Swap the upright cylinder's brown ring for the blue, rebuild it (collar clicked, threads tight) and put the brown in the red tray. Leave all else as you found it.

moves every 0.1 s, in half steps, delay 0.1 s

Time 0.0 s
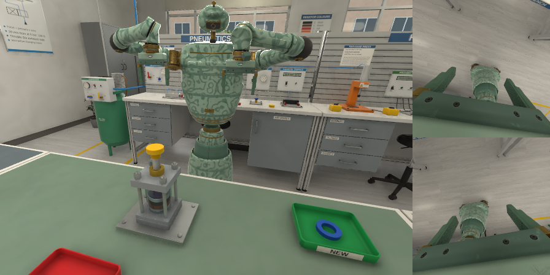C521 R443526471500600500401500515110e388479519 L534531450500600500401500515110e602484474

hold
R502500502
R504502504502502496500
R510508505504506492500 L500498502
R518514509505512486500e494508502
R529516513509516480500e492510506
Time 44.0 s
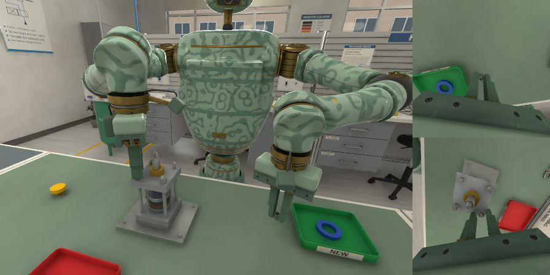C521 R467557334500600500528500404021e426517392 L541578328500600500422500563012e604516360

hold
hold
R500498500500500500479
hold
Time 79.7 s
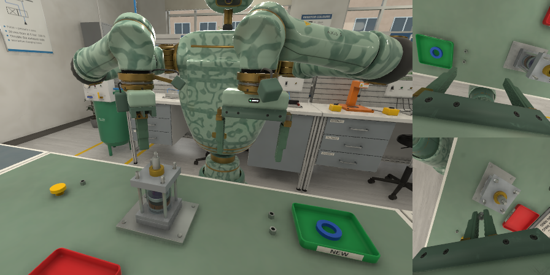C521 R463549350500600500538500407012e410508401 L517545336501600501403500524104e583497353

R437540519500536500500 L400486509498500502500
R437540519500536500500e464528544 L398486509
R437540519500536500500 L398488507
R437540519500536500500 L400490507e399500525
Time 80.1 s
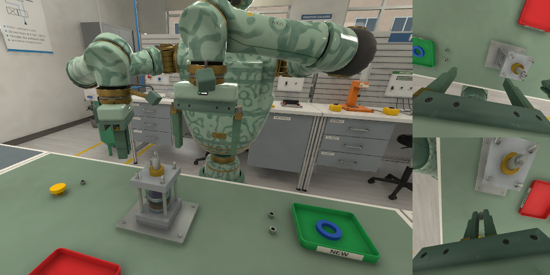C521 R449558354500600500511500401012e402514410 L495542337500600501403500524104e562495355

R437540519500536502500 L406496507
R437540519500536502500 L424518506
R437542519500536500500 L448538505
R439540519498536500500 L474540501
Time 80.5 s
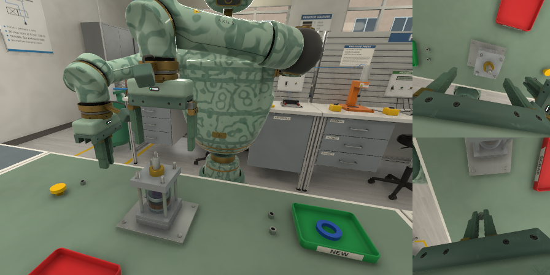C521 R435567357500600500484500401012e396517420 L477544338500600501403500524104e544497361

R439538519498536500500 L490530498
R443536517500532500500 L498516500
R451532514500528500500
R465522512500520502500
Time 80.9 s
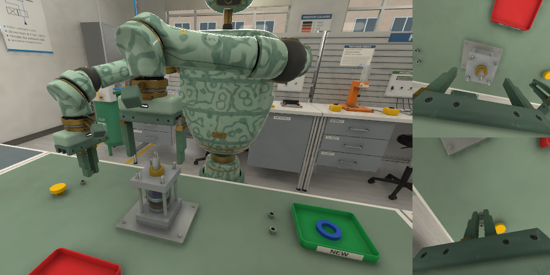C521 R422576361500600500459500409012e392519428 L475550338500600500403500524104e543500361

R478512507500512500500
R490504504500506500500 L502498500
R498500502
hold
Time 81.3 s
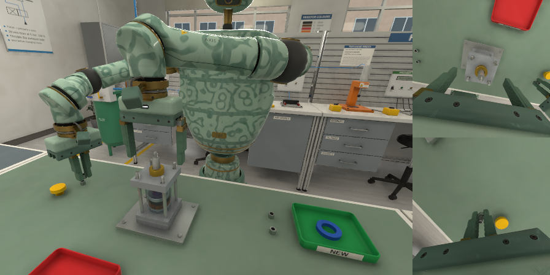C521 R417578362500600500452500412012e391519429 L475550338500600500403500524104e543500361

hold
hold
R500514500 L500514500
R500532500 L500530500
R500544500 L500542500
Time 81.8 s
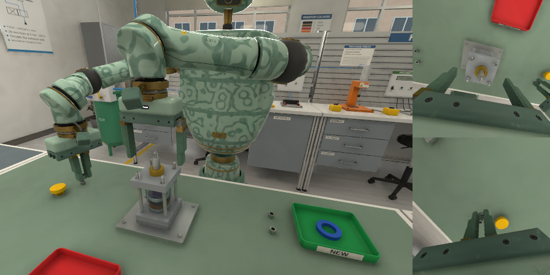C521 R417581362500600500452500412012e392521429 L475552337500600500403500524104e543502361

R502546500 L500546500
R502536502 L500538502
R500522502 L500526502
L500512502
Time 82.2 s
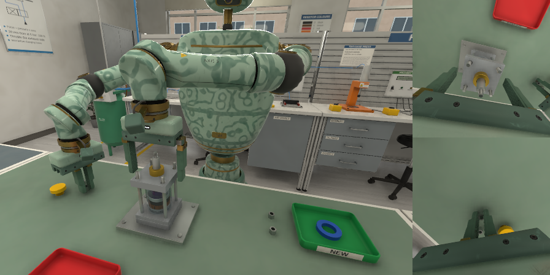C521 R418589362500600500452500412012e393525429 L475561337500600500403500524104e542507362

hold
hold
R500502500500500500510 L502500500500500500460
R500502500500500500509 L502500500500500500460
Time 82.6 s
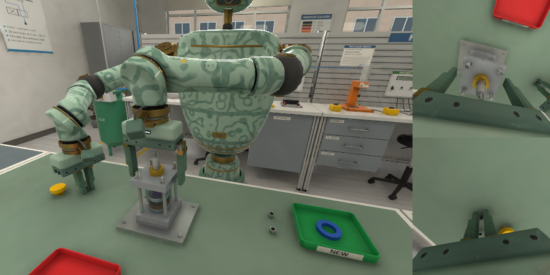C521 R418590362500600500452500412017e393525429 L475562338500600500403500524104e543507362

L500500500500500500460
hold
hold
L500498500498500500460
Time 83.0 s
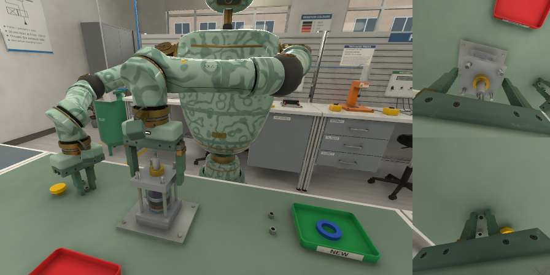C521 R418590362500600500452500413021e393525429 L475562337500600500403500524079e542507362

L500498500500500500490
L500498500500500500490
R500498502 L500494500500500500490
R500484502 L500478500
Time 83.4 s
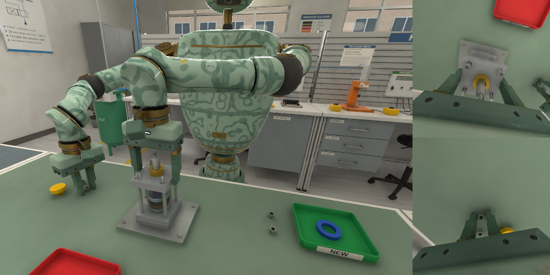C521 R418590362500600500452500413021e393525429 L475562337500600500403500524079e542507362

R502462500 L500458500
R512438497500498500500 L500436502
R522424493500496500519 L502420502
R539420486500492500500 L504414502
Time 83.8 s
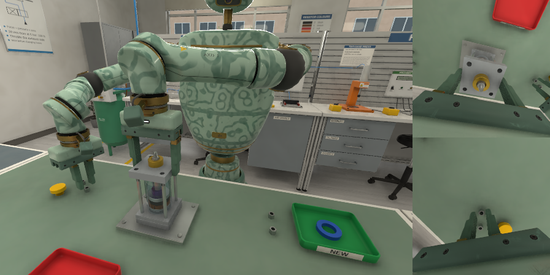C521 R419580361500600500453500412021e392520428 L475553337500600500403500524079e543500361

R557424477500488500500 L508420502
R571436470500484500500 L530440501
R583446468500482500500 L554462499
R590452465500482500500 L582496500
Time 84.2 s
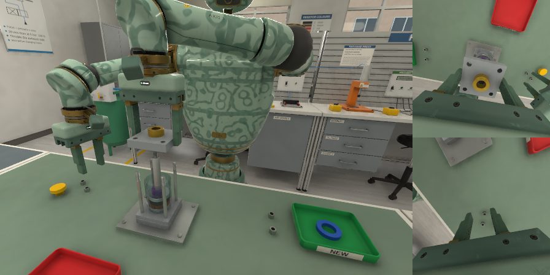C521 R432565356500600500461500408040e397514417 L479538338500600500403500524079e549492359

R590454463500482500500 L600526501
R588454464500480500500 L606542503
R588452466500480500500 L606544503e607536483
R588452466500482500500 L602550503
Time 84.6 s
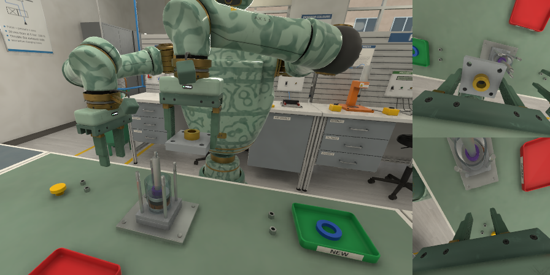C521 R451555348500600500475500403040e408509403 L500543338499600499403500524079e573498353

R588454466500482500500 L594558501
R582456466500482500500 L576576502
R573462470500484500500 L554590503
R551472479498488500500 L528596503
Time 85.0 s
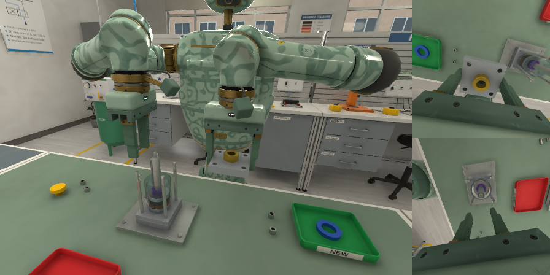C521 R470546341500600500489500401040e422502392 L518558338500600500403500524079e589509354

R531482488498494498500 L510590502e509568516
R514492497 L502566502
L498540502
L498518502
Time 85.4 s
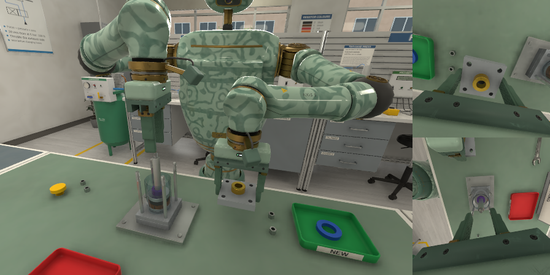C521 R476543339500600500493500400040e425500390 L521576338500600500403500524079e590520357

hold
hold
hold
hold
R500512502500498500500e502516500 L500512500
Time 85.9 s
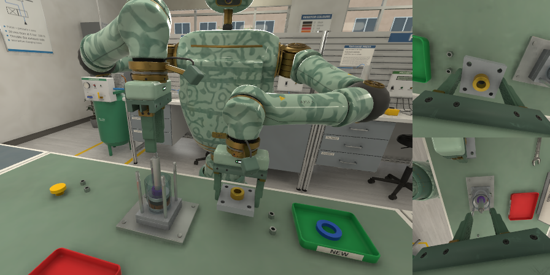C521 R476543339500600500493500400040e425501390 L520577338500600500403500524079e590520357

R498526502e502530500 L500530500
R498540502e500534502 L500542502
R498548502 L500544502
R500540502 L500532502
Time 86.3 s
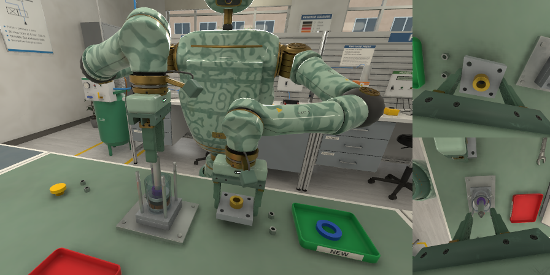C521 R475551339500600500493500400040e425507390 L520586338500600500403500524079e589525359

R500526502 L502518500
R500512502 L500506502500500502500
L500500502
hold
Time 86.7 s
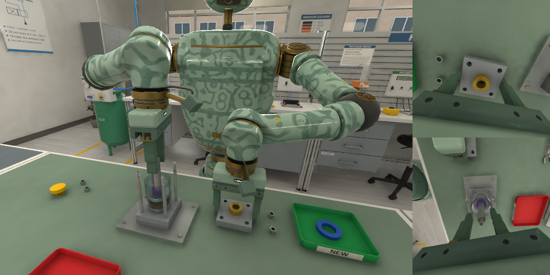C521 R476555339500600500493500400040e425510391 L520589338500600500403500524079e589527360

R500498500500500500460 L500502502500500500524
hold
hold
L500498500
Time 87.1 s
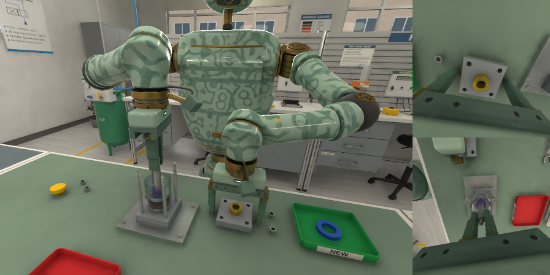C521 R475555339500600500493500400015e425510391 L520589338500600500403500524103e589527360

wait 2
R500496502 L500496500
R500482502 L502480502
R502462500 L502462502
R502440500 L506456502494506502500
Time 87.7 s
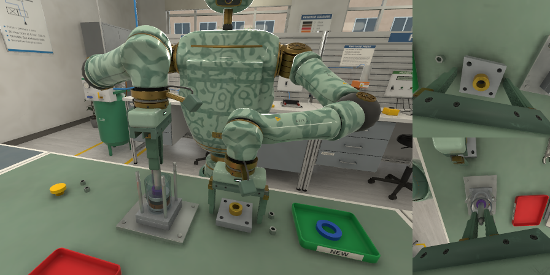C521 R475552339500600500493500400015e425507390 L520586338500600500403500524103e589525359

R502426502 L510460500488516503500
R502420502 L514470499484524505500
R500420502 L514484499480528507462
R500422502 L516490499481530511500
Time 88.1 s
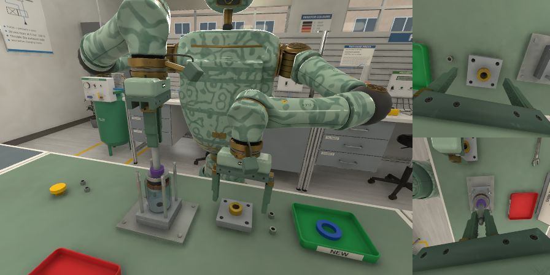C521 R476537339500600500494500400015e426495390 L523579338496599491407500537103e596523359

R502424500 L516490501481530511500
R514428501 L516490501481530513500
R528440501 L514490501481530513500
R554472501 L514490503483530515500
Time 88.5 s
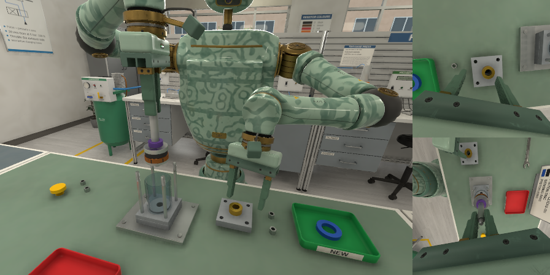C521 R477522339500600500494500400015e429484389 L526577338484596478418500557065e607525364

R576504502e553506477 L514490503483530515500
R590526502e561520475 L516490501483530517500
R596536501 L514490503485532517500
R596540501 L512488505487532519500
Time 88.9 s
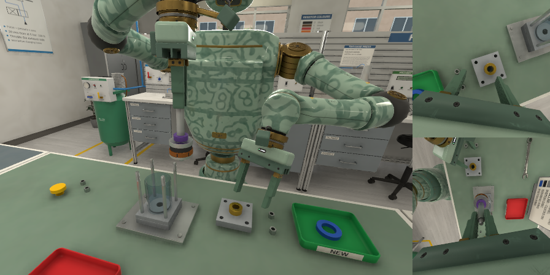C521 R494524339500600500494500400015e442487385 L529575338468590471433500575065e618527371

R594542501 L512488505487530521500
R590548502 L514488505487530521500
R582556502 L514488507489530521500
R560566503 L512488507491532520500
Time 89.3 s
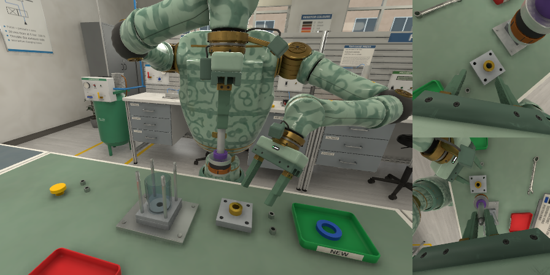C521 R514534340500600500494500400015e458493382 L532572339449581472453500588065e629525379

R534570502 L512488507491532520500
R514558501 L512488507493530520500
R504538502 L510488507495526520500
R498516500 L508492506497518514500
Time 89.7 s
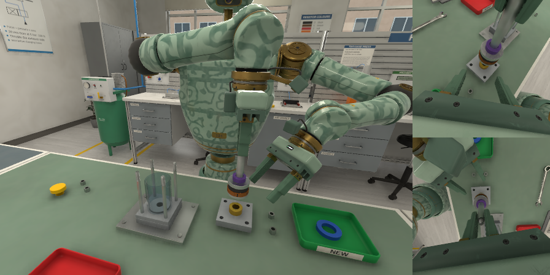C521 R521548340501600500494500400015e462501382 L535570341432571482474500596065e636522385

L506494504496510508500
L502496502498506504500
hold
R500498502
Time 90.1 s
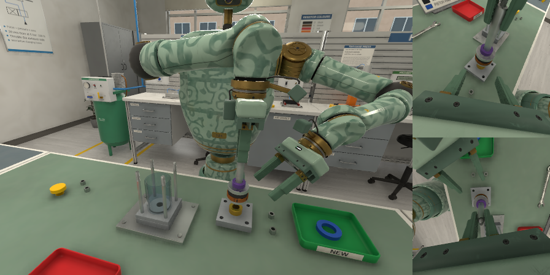C521 R521549340500600500494500400015e462501382 L536569341427567486481500598065e637522386

hold
hold
R500496502
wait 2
R500508502498500502500
R500518502
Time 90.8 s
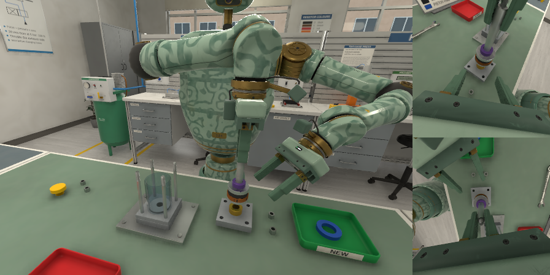C521 R521549340500600500494500400015e462502382 L536569341427567486481500598065e637522386

R500520502
R500514502
R498506502
hold
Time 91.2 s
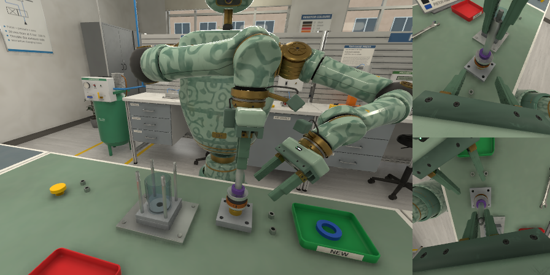C521 R521554340500600500494500400015e462504382 L536569341427567486481500598065e637522386

hold
hold
R500504500
R500510500
R500508500
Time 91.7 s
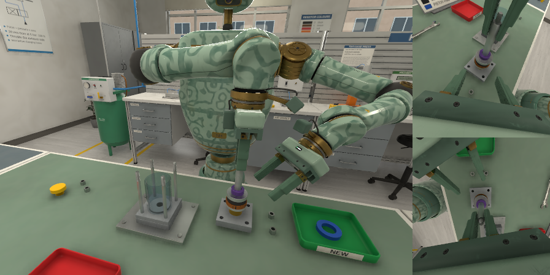C521 R521555340500600500494500400015e462505382 L536569341427567486481500598065e637522386

hold
hold
hold
hold
L486502501
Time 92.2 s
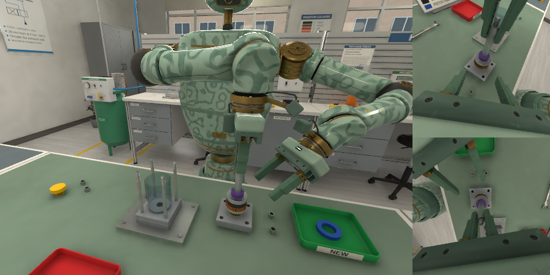C521 R521556340500600500494500400015e462505382 L536569341427567486481500598065e637522386

L472506497
L456510492
L445512489
L445510491
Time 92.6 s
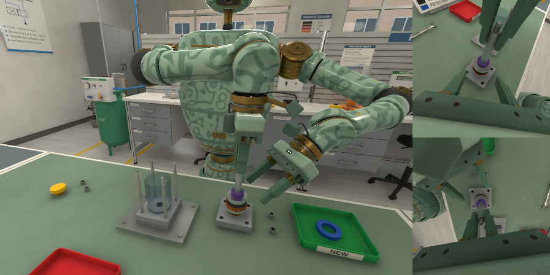C521 R521556340500600500494500400015e462505382 L527572340427567486481500598065e630527381

L454506492
L466502496
L476502497
L488500499
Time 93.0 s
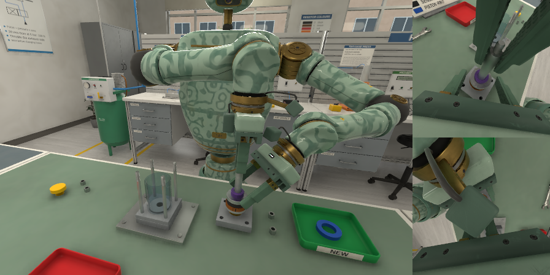C521 R521556340500600500494500400015e462505382 L519573338427567486481500598065e624530377

hold
hold
L500500502500500500460
L500500502500500500460
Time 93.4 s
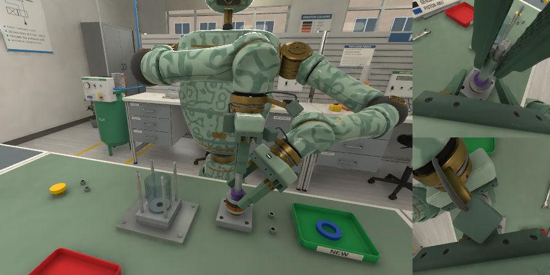C521 R521556340500600500494500400015e462505382 L519573338427567486481500598051e623531377

L500500502500500500460
L500500502500500500490
L500500502500500500490
L500500502500500500490
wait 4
L500494502
L500490500
